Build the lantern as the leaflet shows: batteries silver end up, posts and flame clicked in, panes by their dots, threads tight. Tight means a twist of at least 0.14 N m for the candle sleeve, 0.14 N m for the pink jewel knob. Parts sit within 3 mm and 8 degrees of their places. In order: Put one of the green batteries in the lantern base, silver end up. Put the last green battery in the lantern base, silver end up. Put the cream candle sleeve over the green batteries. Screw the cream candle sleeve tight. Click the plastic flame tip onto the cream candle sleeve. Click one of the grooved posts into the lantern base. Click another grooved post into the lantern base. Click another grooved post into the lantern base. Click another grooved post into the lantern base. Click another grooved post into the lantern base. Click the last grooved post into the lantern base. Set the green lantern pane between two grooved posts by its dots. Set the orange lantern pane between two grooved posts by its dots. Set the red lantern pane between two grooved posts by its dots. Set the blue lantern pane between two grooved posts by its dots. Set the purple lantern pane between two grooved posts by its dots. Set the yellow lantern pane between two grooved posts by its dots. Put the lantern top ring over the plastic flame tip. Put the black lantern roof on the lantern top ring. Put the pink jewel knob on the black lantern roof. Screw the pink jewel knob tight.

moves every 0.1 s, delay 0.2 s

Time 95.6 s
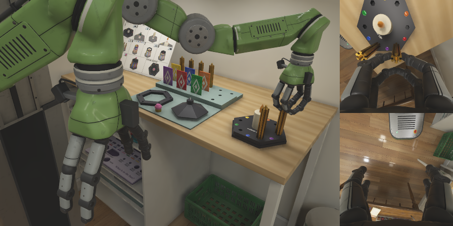C529 R476573329500600500545500589126t518426647i518574647m482574647r482426647e407538348 L593596435500600501596500528014t519514645i518485645m482496642r482505641e516538435

L499504500
L498504500
L498506500
L498508500
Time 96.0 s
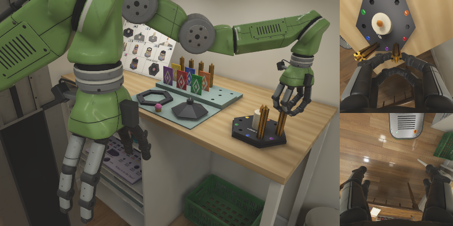C529 R476573329500600500545500589126t518426647i518574647m482574647r482426647e407538348 L593597435500600501596500528014t519514645i518485645m482496642r482505641e516538435

L498510500
L498511500
L497511500
hold
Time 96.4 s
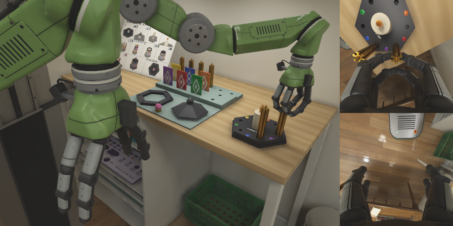C529 R476573329500600500545500589126t518426647i518574647m482574647r482426647e407538348 L593598435500600502596499528013t519514645i518485645m482496642r482505641e517538435

hold
L497505500
L497501500t500475487i500536480m500527483r500473483
L498500500t500491496i500514495m500510495r500490495
L498500500t500501500i500500501m500500501r500500501
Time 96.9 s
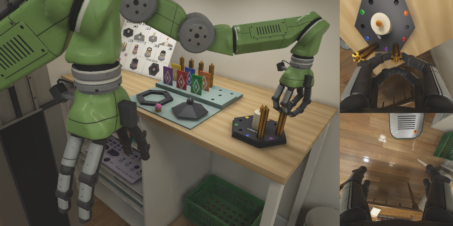C529 R476573329500600500545500589126t518426647i518574647m482574647r482426647e407538348 L593598435500600502596500528014t519514645i518485645m482496642r482505641e516538435

Li500499500m500499500r500501500
Lt500501500i500499500m500499500r500501500
Lt500502500i500499499m500499499r500501499
Lm500499499r500501499
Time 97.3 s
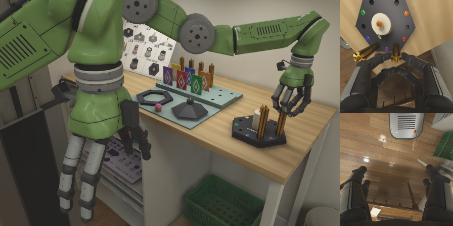C529 R476573329500600500545500589126t518426647i518574647m482574647r482426647e407538348 L593598435500600501596500528019t519516645i518482646m482493643r482507643e516539435

L499497500
L499486500
L498473500t500498499
L497459501
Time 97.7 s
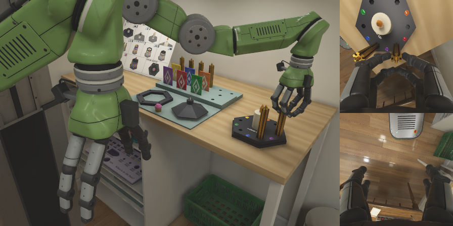C529 R476573329500600500545500589126t518426647i518574647m482574647r482426647e407538348 L593597435500600501596500528021t519518645i518481645m482492642r482508642e516538435

L496451506t500499500m500496501r500504501
L491456522t500502501i500499501m500491503r500508503
L485470539t500504502i500498502m500489504r500511504
L481486550500499501500t500504501i500497501m500490503r500509503
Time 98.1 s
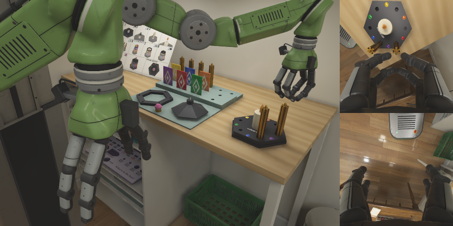C529 R476573329500600500545500589126t518426647i518574647m482574647r482426647e407538348 L592580437501600501596499528020t519517645i518481645m482490643r482510642e516534437

L480500556t500503501i500498501r500506502
L479506558500499501500
L479506557m500498501r500502501
L479506556
